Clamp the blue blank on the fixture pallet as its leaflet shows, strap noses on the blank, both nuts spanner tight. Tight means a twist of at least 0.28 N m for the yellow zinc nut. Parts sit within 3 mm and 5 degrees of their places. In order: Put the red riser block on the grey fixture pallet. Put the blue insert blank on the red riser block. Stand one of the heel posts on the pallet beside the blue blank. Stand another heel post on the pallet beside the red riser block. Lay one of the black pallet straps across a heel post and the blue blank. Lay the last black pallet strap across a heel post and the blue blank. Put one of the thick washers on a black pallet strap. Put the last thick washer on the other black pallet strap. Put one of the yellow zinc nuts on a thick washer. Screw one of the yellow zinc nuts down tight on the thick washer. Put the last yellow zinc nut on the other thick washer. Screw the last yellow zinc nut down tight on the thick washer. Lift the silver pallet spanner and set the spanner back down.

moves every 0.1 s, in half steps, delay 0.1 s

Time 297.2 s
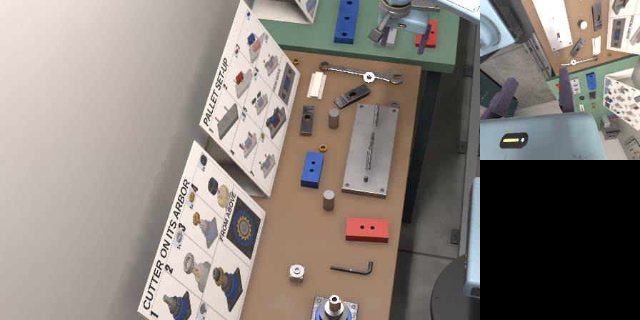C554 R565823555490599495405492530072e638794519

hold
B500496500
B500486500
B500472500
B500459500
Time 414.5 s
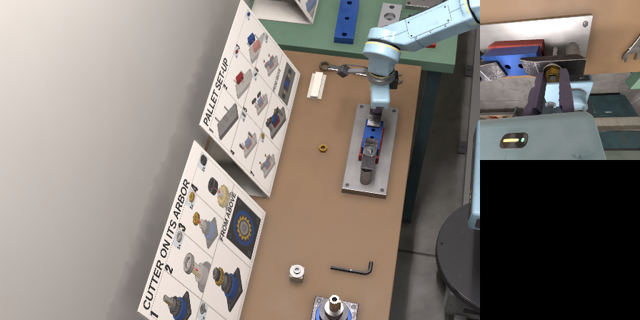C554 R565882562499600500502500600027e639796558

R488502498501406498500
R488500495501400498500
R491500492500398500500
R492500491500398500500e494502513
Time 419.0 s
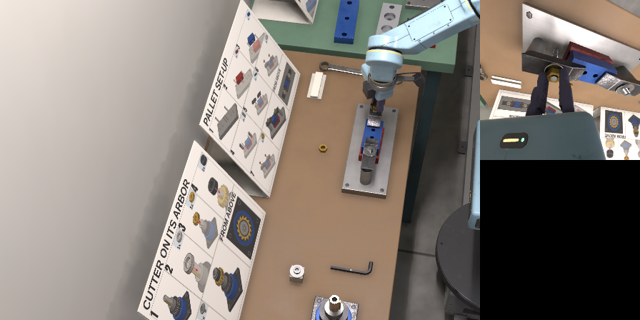C554 R565883557500600500524500403018e639796565

R493500502500598500500
R495500503500598500500
R493500505500600500500
R495500506500602500500
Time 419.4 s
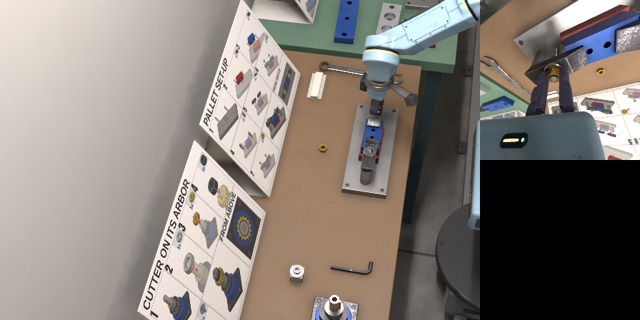C554 R563883557500600500450500413018e638796563

R496500507500602500500
R498500509500604500500
R499500510499604502500
R499500510499606502500
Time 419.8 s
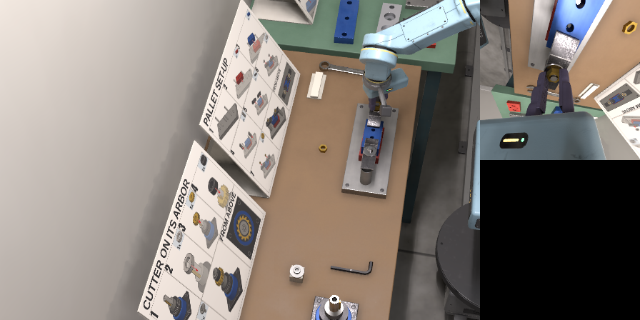C554 R562883559500600500403500474018e637796562

R502498510500602500500
R505498509500602500500
R505498509500602500500
R506498508500592500500
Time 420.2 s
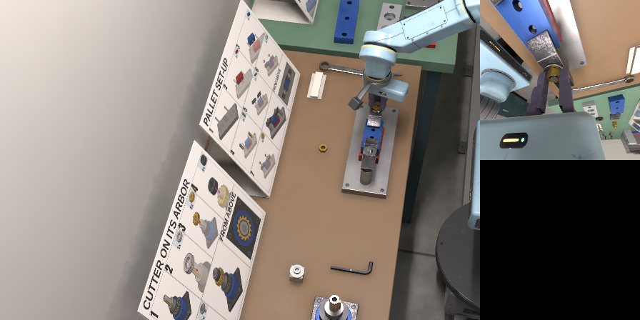C554 R563883560499600500414500551018e637796560

R506498505500574500500
R506498505500556500500
R505498504500538500500
R503498503500528500500
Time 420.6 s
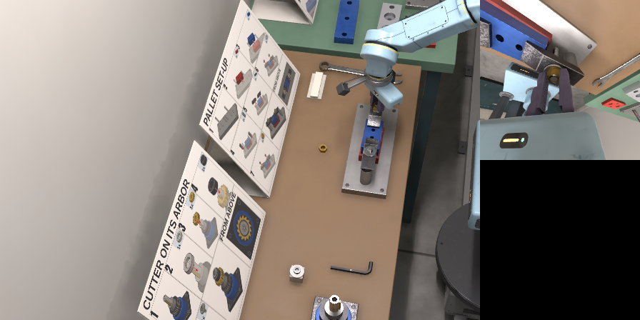C554 R563883561500600500450500587018e637796559

R503498503500526500500
R503498503500526500500
R503498503500526500500
R503498503500522500500
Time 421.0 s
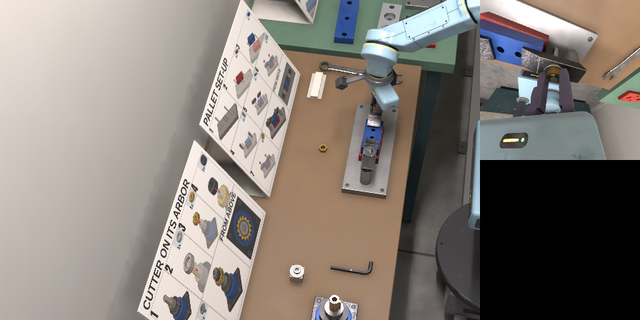C554 R564883561500600500469500595018e638796559

R503498503500516500500
R500500500500496500500
hold
hold
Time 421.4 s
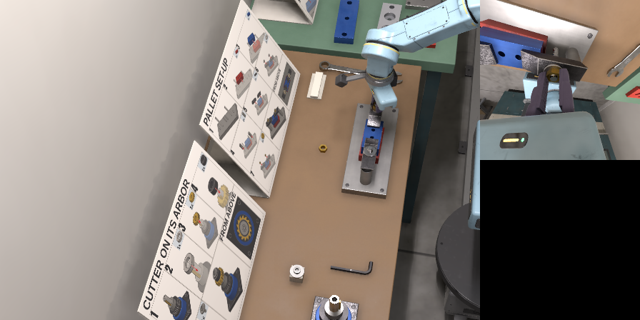C554 R564883561500600500474500597018e638796558

hold
hold
R500500500500498500515
R500500500500498500509
hold
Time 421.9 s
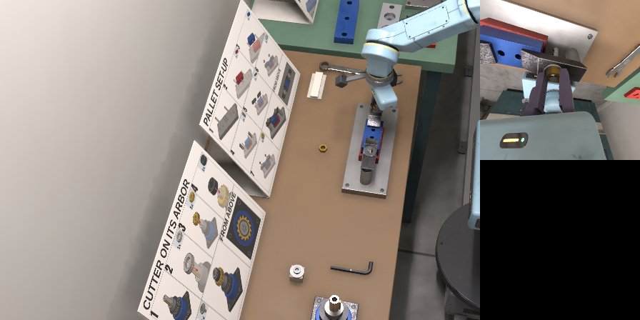C554 R564883561500600500473500596025e638796559

R500500500500500500500
hold
R500498503
R499496504500498500500
R495484503500494500500
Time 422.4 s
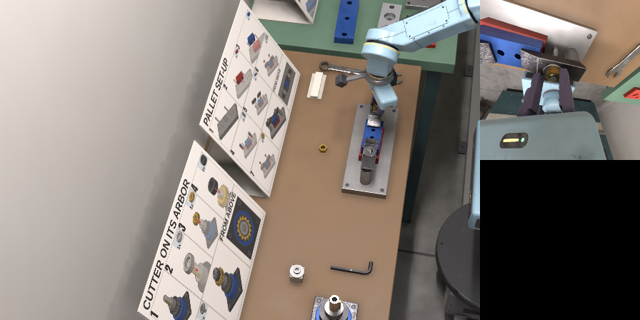C554 R564883562500600500473500596027e638796559

R490476497500482500500
R481474489500454500500
R470478486500428500503
R466488482500412500503
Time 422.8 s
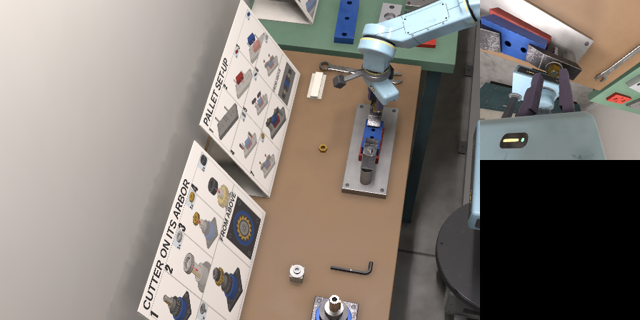C554 R561878561499600500449500586027e638796559

R464496480501404498500
R467502480501402498500
R469508481500402500500
R470512480500400500500
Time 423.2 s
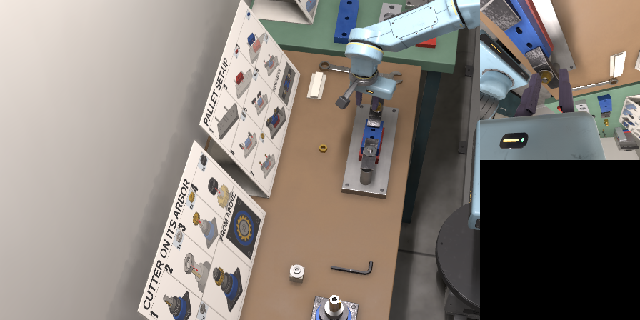C554 R553877556500600500405500530030e631798559

R470514480500402500500
R471516481500402500500
R471518481500400500500
R471522481501400498500
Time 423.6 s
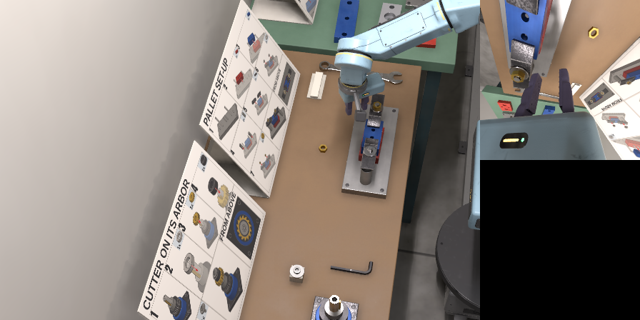C554 R547880552500600500410500456030e624801561

R473522483501400498500
R474524481500402500500e466520521
R474526481500400500500
R474528484500402500500
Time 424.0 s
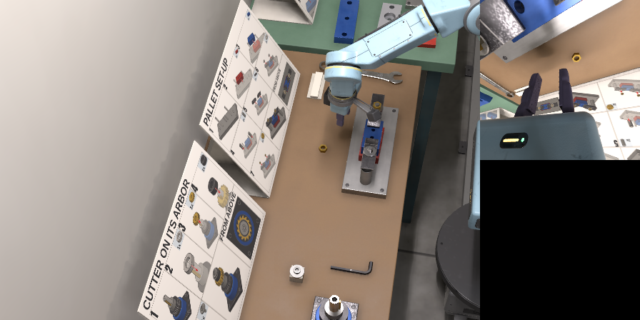C554 R541885548500600500466500406030e617805564

R476530482498402499500
R477532484500402500500
R479534485500404500500
R485534487500412500500
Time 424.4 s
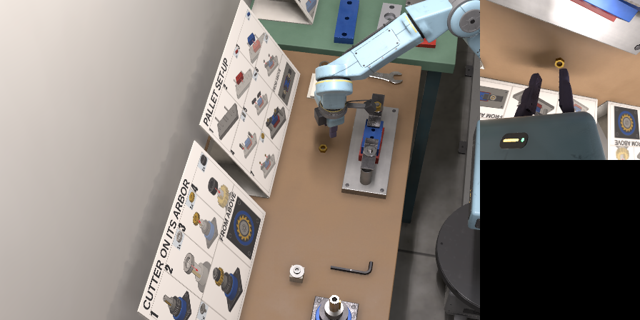C554 R535892544500600500539500408030e609811568

R488534490500424500500
R492526494500446500500
R497518497500466500500
R500510500500484500500
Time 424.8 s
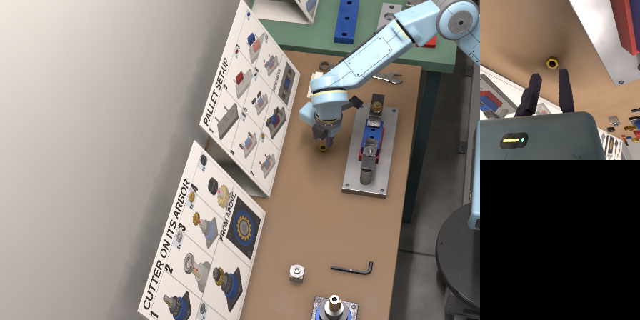C554 R533899542500600500579500438030e603815571

hold
hold
R500508500
R500518500497500500500
R500526500
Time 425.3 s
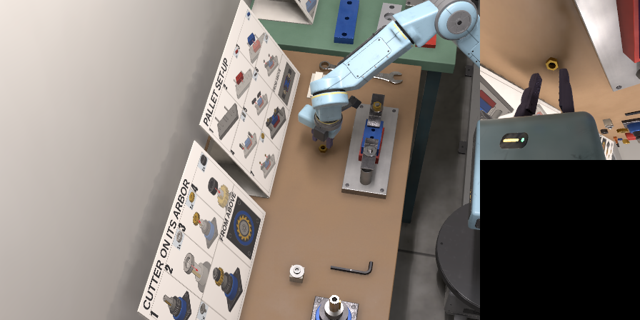C554 R533900542500600500581500441030e602816571

R502528501497502500500
R500526500
R497520503500500500470
R497508503
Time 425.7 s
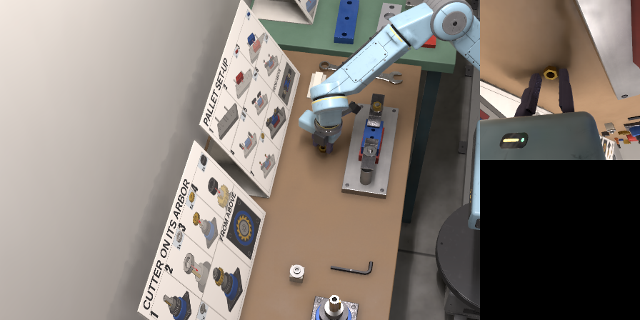C554 R533906542500600498581499441030e600818572

R497502503
hold
R497500500
hold
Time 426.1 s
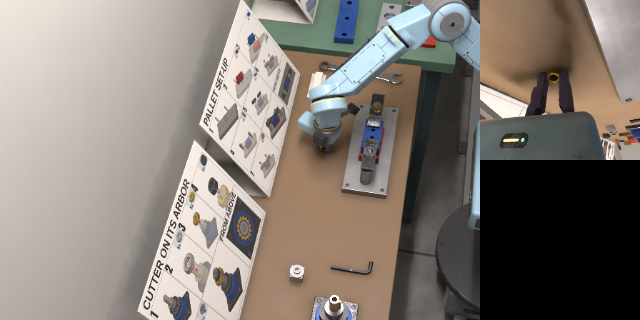C554 R532907543500600499581499441018e600819572

R500500500
R502498501
R501484498500492500500
R504468495500478500500
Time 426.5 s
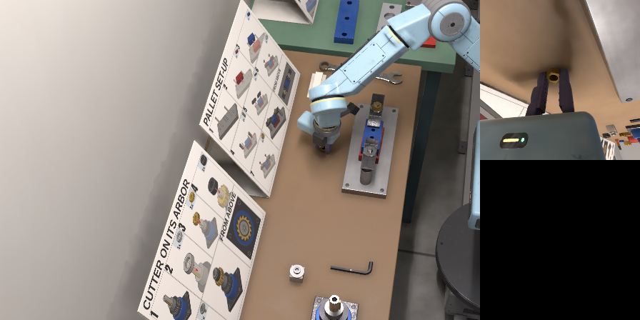C554 R532906543500600499581499442018e600819572

R517448489500454500500
R532434480500430500500e535474511
R542428472500418500500e539470509
R547432472501414498500e540470505
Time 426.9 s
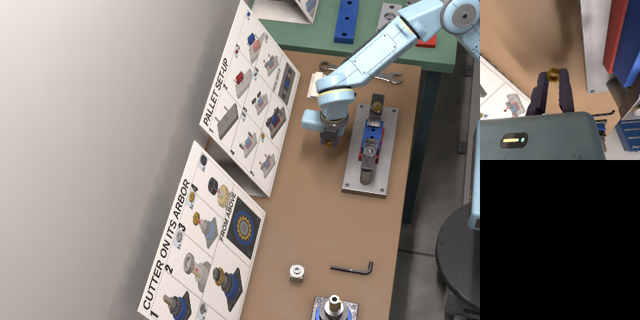C554 R537894540500600499598500480018e605814574

R551438470501412498500
R553442468500410497500
R551448467500410497500
R550456469500412500500
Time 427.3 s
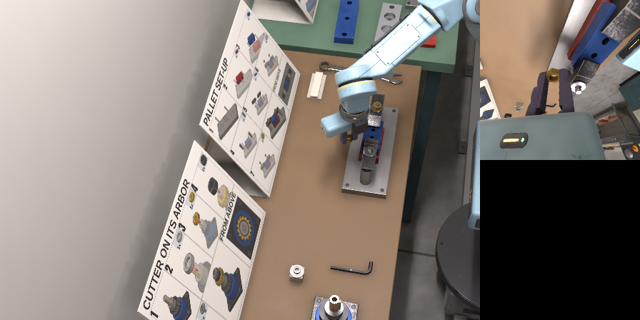C554 R549880533500600500589500546018e615808574

R545472475500424500500
R538486480498436499500
R523502485500452497500
R512510492501470498500
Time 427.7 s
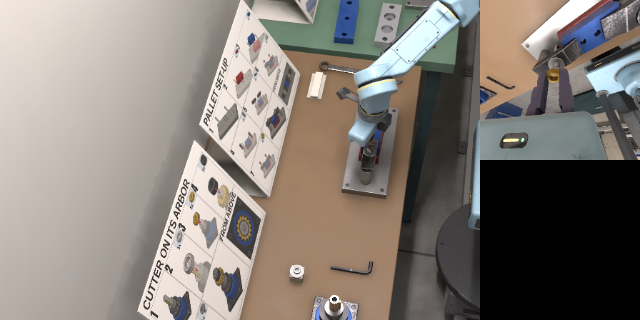C554 R558875528500600500551500586018e622804574

R505508497500484500500
hold
R500500500
hold
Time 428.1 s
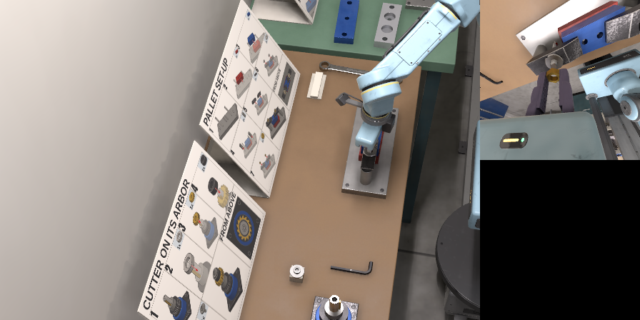C554 R559876527500600500542500591018e622804575

hold
R500504500
R500508500
R499508502
R497508500499502502500
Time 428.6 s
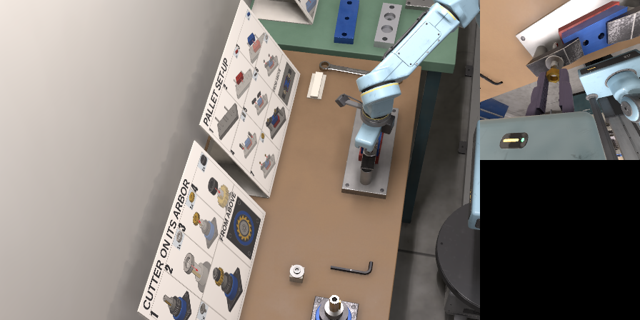C554 R559877527500600500542500591018e621804575

R498510499
R500510500
R500508500
R500508500
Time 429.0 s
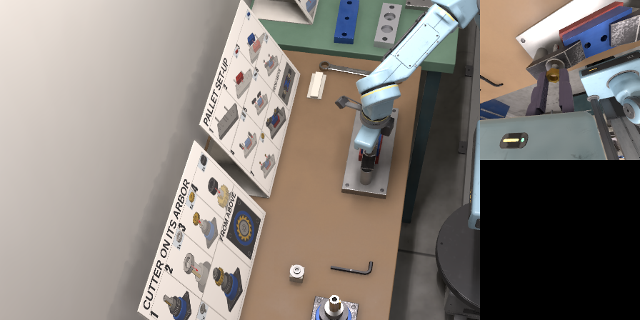C554 R559879527499600500543500590018e621804575

R500508500
R500508500
hold
hold
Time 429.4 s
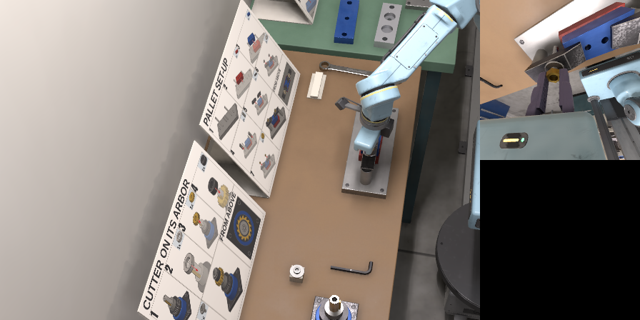C554 R559881527499600500543501590018e620805576

R501504498500524500500
R504504495500552500500e505496491
R505504494500578500500
R504504493500596500500
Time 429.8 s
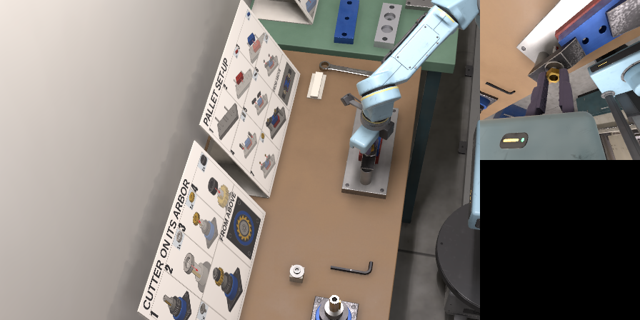C554 R559881527499600500565501576018e621804575

R504502493500604500500
R502502491500604500500
R501502490500604500500
R498502490499604502500
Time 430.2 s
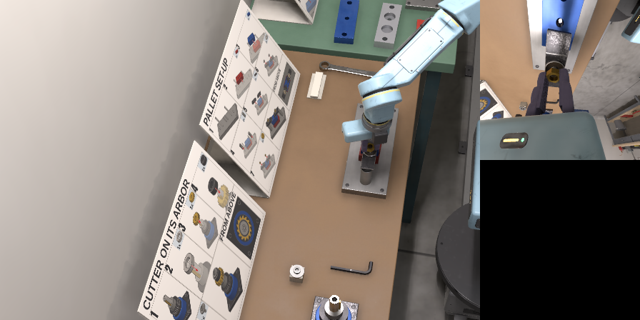C554 R560881525500600500600500508018e624802568

R496502492500604500500
R495502493500604500500
R492502494500604500500
R492502494500602500500
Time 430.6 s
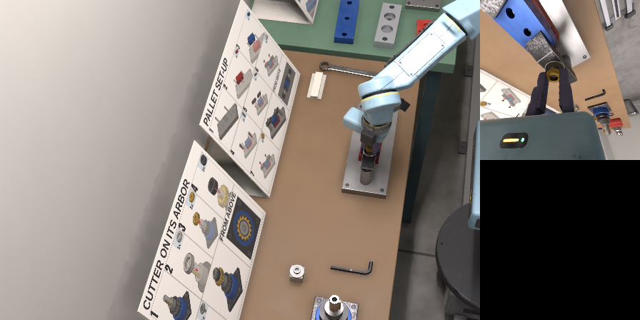C554 R559881523500600499576500435018e625801563

R491500495500602500500
R491500498500602500500
R490500499500604500500
R490500502500604500500e498502490
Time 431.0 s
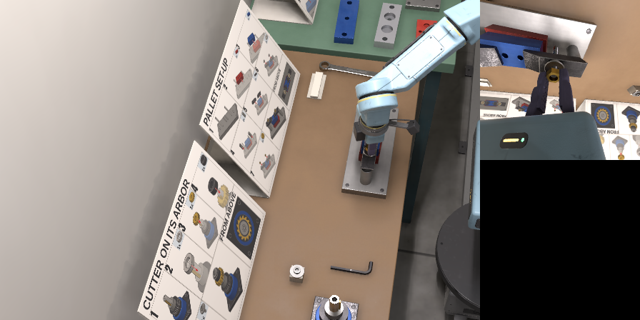C554 R558881523500600499507499400018e625801559

R492500504500604500500e499500492
R492500506500606500500e500500487
R492500506500606500500e503500487
R494500508500608500500e503498487
